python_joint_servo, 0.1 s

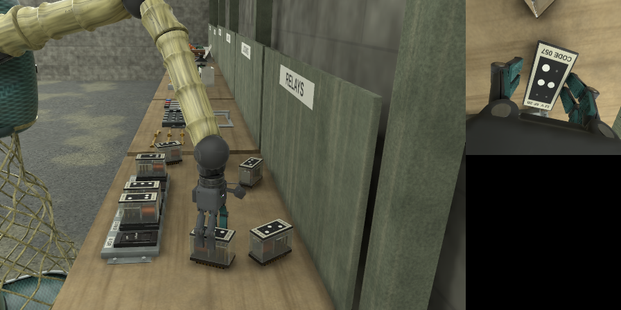R joints 113 38 -43 81 45 -38 -38, 482 -888 932, 0 -1 -100, -76 -65 1, 80. Torso joints 845. Base. Camera 57 -1673 1481, 49 80 -34, 85 -52 1
arm.servo_j([1.980, 0.660, -0.748, 1.412, 0.782, -0.667, -0.658])
arm.gripper.move(0.080)
torso.move(0.845)
base.move(0.000, 0.000, 0.000)

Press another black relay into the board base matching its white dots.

arm.servo_j([1.976, 0.664, -0.743, 1.409, 0.783, -0.663, -0.659])
